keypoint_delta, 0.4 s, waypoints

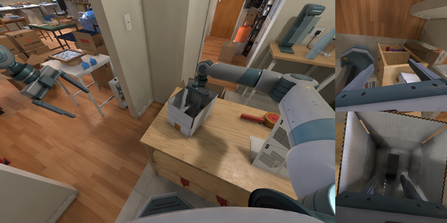R 153 545 516, -14 98 -15, -73 0 69, 69. L -416 384 399, 39 90 17, 13 -24 96, 128. Base. Head -8 48. Camera 643, 0 75 67, 100 0 0

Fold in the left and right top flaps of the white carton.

R504379501496499501501499506 L500500500500500500500500500 B500500500 E501500
